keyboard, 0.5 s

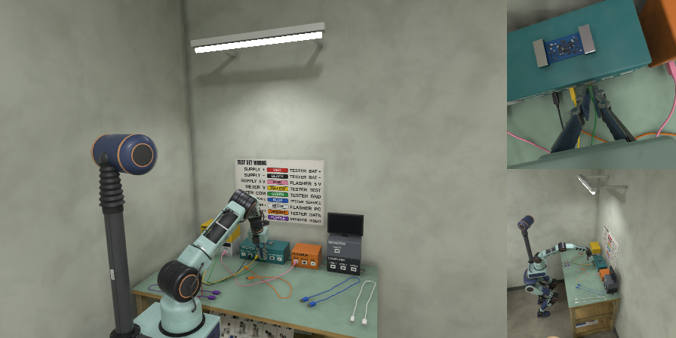R 30 719 1597, 14 93 34, 93 0 -37, 10. Base. Camera 1510, 0 15 99, 100 3 0

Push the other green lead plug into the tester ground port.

> d4 w12 x10
